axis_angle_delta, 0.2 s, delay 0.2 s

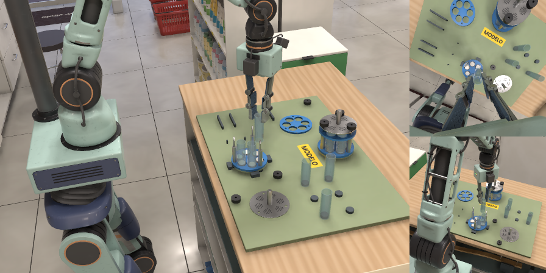R 458 -29 185, -1 0 -100, 69 -72 0, 24. Base. Camera 148 -1032 832, 13 82 -56, 98 -20 -7

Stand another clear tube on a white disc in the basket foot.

position: 0.1 0.0 -3.9; rotation: -0.46 0.89 0.05 0.6; gripper: 1.4
base: 0.0 0.0 0.0
